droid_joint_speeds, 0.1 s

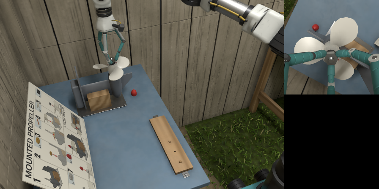R joints 127 62 -121 53 -77 95 165, 591 -576 999, 0 0 -100, 100 5 0, 22, tips 0 -18 199, 14 8 199, -16 8 199. Torso joints 275. Base. Camera 729 330 1583, -21 -72 -66, -95 32 -5

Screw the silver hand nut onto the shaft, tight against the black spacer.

[-0.01, 0.00, 0.00, -0.01, 0.00, 0.00, -0.01, 0.86, 0.000, -0.021, 0.003, 0.020, 0.011, 0.003, -0.016, 0.018, 0.003, 0.000, 0.000, 0.000, 0.00]
